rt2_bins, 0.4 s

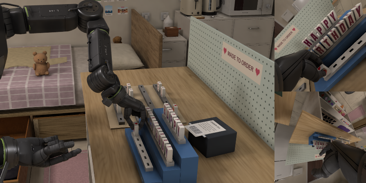R 450 -298 226, 94 22 26, 2 71 -71, 29, tips 12 11 104, 12 68 105, 5 37 62, -9 34 56, -18 33 50. L 544 111 69, 7 2 -100, -97 -25 -8, 7, tips 12 -28 104, 19 -48 105, 5 -47 106, -9 -35 48, -19 -35 44. Base. Camera 650 -930 627, -9 92 -38, 99 10 1

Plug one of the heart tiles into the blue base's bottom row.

0 128 128 128 128 128 128 163 128 128 128 128 128 128 128 128 128 128 128 128 128 128 128 128 128 135 128 128 128 255 128 128 128 128 128 128 128 128 127 128 128 128 128 128 128 128 128 128
